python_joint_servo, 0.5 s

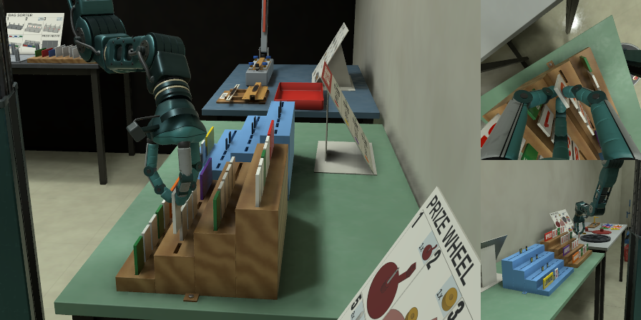R joints 68 24 73 -12 -54 -166, 250 -490 162, -3 -8 -100, -18 98 -8, 9, tips 0 -13 152, 10 6 151, -11 7 152. Torso joints 844. Base. Camera 143 -1437 519, 21 93 -30, 97 -22 -1
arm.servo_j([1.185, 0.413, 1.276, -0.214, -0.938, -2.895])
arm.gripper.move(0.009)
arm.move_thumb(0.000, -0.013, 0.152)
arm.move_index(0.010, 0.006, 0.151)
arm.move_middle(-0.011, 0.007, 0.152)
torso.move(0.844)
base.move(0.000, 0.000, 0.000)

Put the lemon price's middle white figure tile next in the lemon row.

arm.servo_j([1.106, 0.269, 1.715, -0.239, -1.246, -2.887])
arm.gripper.move(0.000)
arm.move_thumb(0.000, -0.010, 0.151)
arm.move_index(0.003, 0.002, 0.147)
arm.move_middle(-0.006, 0.004, 0.149)
